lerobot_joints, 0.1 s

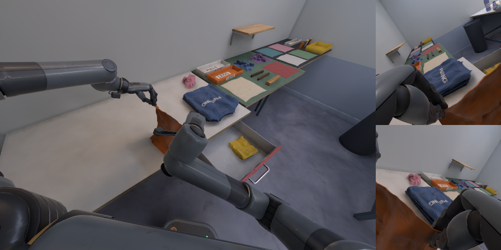R joints 27 9 -60 123 -24 -104 77, 461 58 1034, 33 17 -93, 93 -24 28, 0, tips 15 38 125, 24 51 125, 6 52 126, -13 48 121. L joints 90 90 -98 103 147 -31 -43, 592 255 1037, 6 -31 -95, -70 66 -26, 0, tips 14 -45 123, 24 -51 125, 6 -52 125, -13 -48 121. Torso joints 685. Base. Head 9 49. Camera 128 12 1437, 65 10 -75, 15 -99 0
{"right_j1.pos": 26.7, "right_j2.pos": 9.4, "right_j3.pos": -60.0, "right_j4.pos": 123.0, "right_j5.pos": -24.2, "right_j6.pos": -104.1, "right_j7.pos": 76.8, "right_grip.pos": 0, "right_thumb_x.pos": 15.2, "right_thumb_y.pos": 37.8, "right_thumb_z.pos": 124.6, "right_index_x.pos": 23.8, "right_index_y.pos": 51.0, "right_index_z.pos": 125.1, "right_middle_x.pos": 5.6, "right_middle_y.pos": 52.0, "right_middle_z.pos": 126.1, "right_ring_x.pos": -12.6, "right_ring_y.pos": 47.9, "right_ring_z.pos": 121.2, "left_j1.pos": 89.8, "left_j2.pos": 90.2, "left_j3.pos": -98.2, "left_j4.pos": 103.5, "left_j5.pos": 147.1, "left_j6.pos": -31.0, "left_j7.pos": -43.2, "left_grip.pos": 0, "left_thumb_x.pos": 14.1, "left_thumb_y.pos": -44.7, "left_thumb_z.pos": 122.8, "left_index_x.pos": 23.8, "left_index_y.pos": -50.5, "left_index_z.pos": 125.0, "left_middle_x.pos": 5.6, "left_middle_y.pos": -52.5, "left_middle_z.pos": 124.7, "left_ring_x.pos": -12.6, "left_ring_y.pos": -47.7, "left_ring_z.pos": 121.3, "t1.pos": 685.2, "forward.pos": 0.0, "left.pos": 0.0, "turn_left.pos": 0.0, "pan.pos": 8.6, "tilt.pos": 48.6}

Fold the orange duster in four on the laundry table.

{"right_j1.pos": 26.3, "right_j2.pos": 10.2, "right_j3.pos": -58.0, "right_j4.pos": 120.2, "right_j5.pos": -23.3, "right_j6.pos": -103.0, "right_j7.pos": 77.1, "right_grip.pos": 0, "right_thumb_x.pos": 23.0, "right_thumb_y.pos": 79.9, "right_thumb_z.pos": 102.0, "right_index_x.pos": 21.8, "right_index_y.pos": 25.5, "right_index_z.pos": 111.8, "right_middle_x.pos": 5.6, "right_middle_y.pos": 37.6, "right_middle_z.pos": 118.0, "right_ring_x.pos": -13.1, "right_ring_y.pos": 47.8, "right_ring_z.pos": 121.2, "left_j1.pos": 86.1, "left_j2.pos": 85.5, "left_j3.pos": -95.4, "left_j4.pos": 100.0, "left_j5.pos": 145.7, "left_j6.pos": -29.4, "left_j7.pos": -42.5, "left_grip.pos": 0, "left_thumb_x.pos": 22.9, "left_thumb_y.pos": -80.3, "left_thumb_z.pos": 102.3, "left_index_x.pos": 21.8, "left_index_y.pos": -26.5, "left_index_z.pos": 112.9, "left_middle_x.pos": 5.6, "left_middle_y.pos": -40.2, "left_middle_z.pos": 118.0, "left_ring_x.pos": -12.7, "left_ring_y.pos": -48.5, "left_ring_z.pos": 121.2, "t1.pos": 685.4, "forward.pos": -0.1, "left.pos": 0.0, "turn_left.pos": 0.0, "pan.pos": 8.6, "tilt.pos": 48.6}
